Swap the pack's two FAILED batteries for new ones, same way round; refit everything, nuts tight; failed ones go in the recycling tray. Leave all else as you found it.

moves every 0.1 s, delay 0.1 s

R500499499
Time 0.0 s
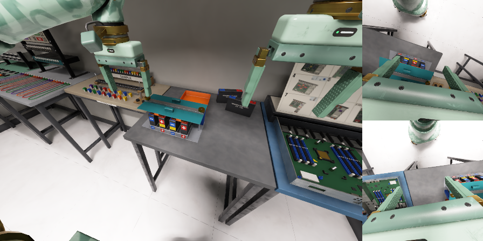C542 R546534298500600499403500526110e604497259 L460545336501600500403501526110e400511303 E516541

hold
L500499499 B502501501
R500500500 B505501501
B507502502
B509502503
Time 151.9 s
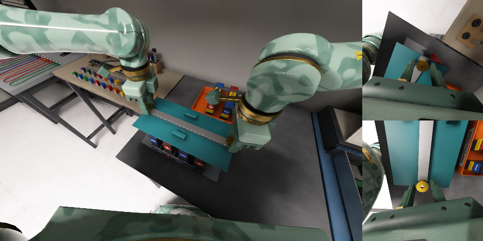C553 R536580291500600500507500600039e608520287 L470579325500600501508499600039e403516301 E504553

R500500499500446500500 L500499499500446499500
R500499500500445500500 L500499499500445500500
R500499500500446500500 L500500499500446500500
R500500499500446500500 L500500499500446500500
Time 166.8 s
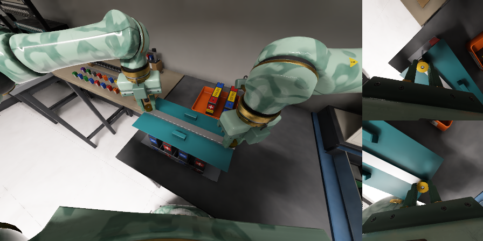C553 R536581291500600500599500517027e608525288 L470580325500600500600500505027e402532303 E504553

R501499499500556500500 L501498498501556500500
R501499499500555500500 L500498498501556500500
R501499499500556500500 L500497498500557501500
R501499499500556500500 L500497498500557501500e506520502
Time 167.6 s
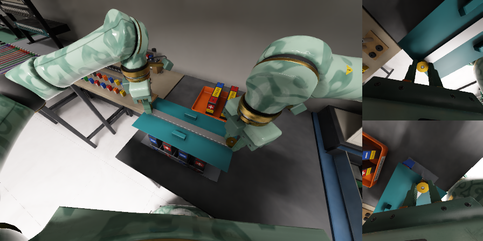C553 R536581291500600500535500406028e608535290 L470580325500600500521500402027e405547304 E504553

hold
L500497499500523500500e500499500
L500497499501544500500
L500497499501552501500
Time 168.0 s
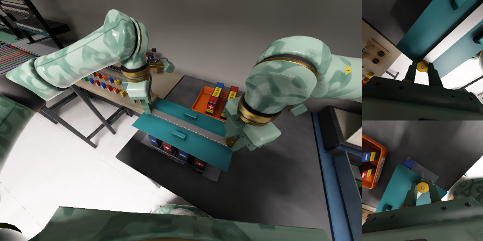C553 R536581291500600500533500406028e608535290 L470580325500600500499500400027e405547304 E504553

L500497500501550501500
L500498500500533500500
L499498500500513500500
hold
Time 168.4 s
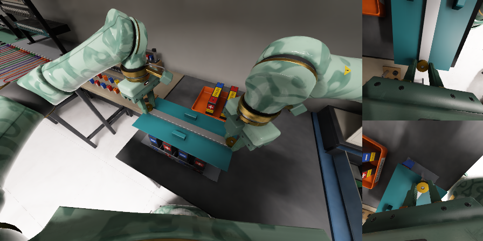C553 R536581291500600500533500406028e608535290 L470580325500600500447500415029e407552304 E504553

hold
R500499499500501500522 L500499500501500500521
hold
hold
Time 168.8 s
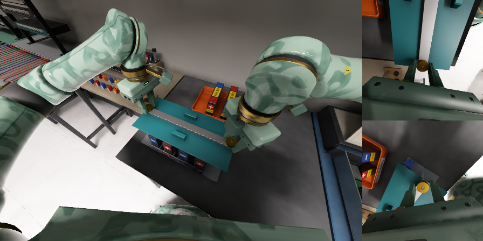C553 R536581291500600500533500406049e608535290 L470580325500600500445500416043e407552304 E504553

R500499499
hold
hold
R500496499 L499496499
R501490499 L499489499500499500500
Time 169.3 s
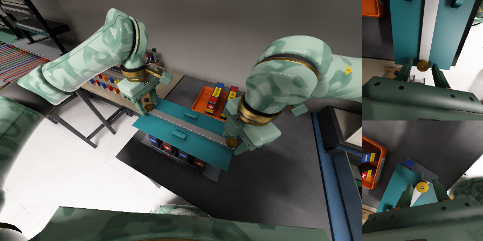C553 R536580291500600500532500405050e608535290 L470580325500600501445501416050e407552304 E504553

R503481497 L497479495500497500500
R508471494 L494469489500493500500
R513465491500500500540 L490468482500489500540
R516465488500500500540 L487473478499486500540
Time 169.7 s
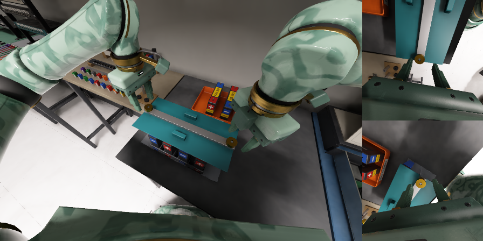C553 R538571290500600500532500405050e609531289 L469570322500600501452501412050e405544304 E504553

R515470489500500500540 L486479476499484500540
R511479492500500500520 L485482475499483500528
R506488495 L487486478499485500500
R503495497 L489489482500488501500
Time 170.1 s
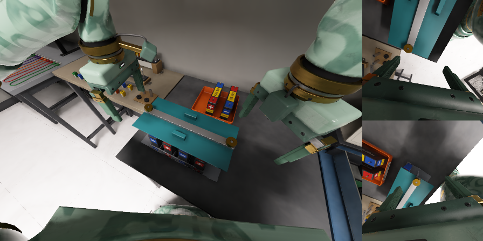C553 R544560286499600500532500405110e614524283 L463561312500600501473501404110e397532300 E504553

L493493488500492501500e491483491
L497496494
hold
hold
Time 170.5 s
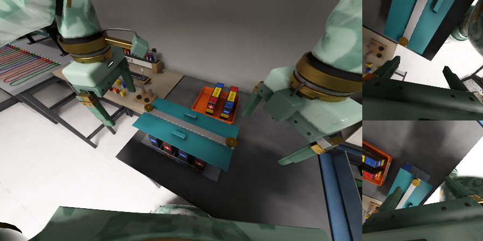C553 R545559286499600500532500405110e615523283 L460559308500600501483501401110e393526296 E504553

hold
hold
hold
L500499500
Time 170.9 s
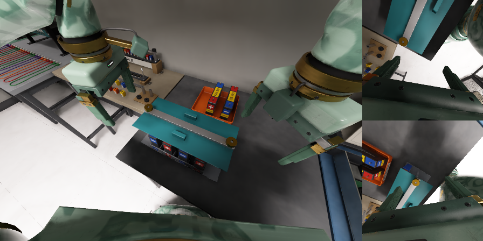C553 R544559286499600500532500405110e615523283 L460559308500600500483500402110e393525296 E504553

hold
L500499500
hold
hold
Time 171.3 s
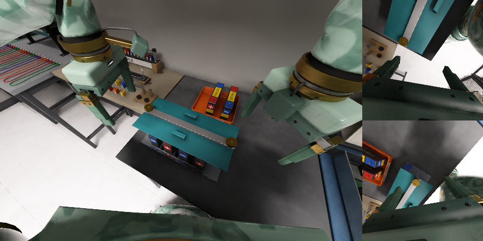C553 R544559286499600500532500405110e615523283 L460558308500600500483500402110e393525296 E504553

done
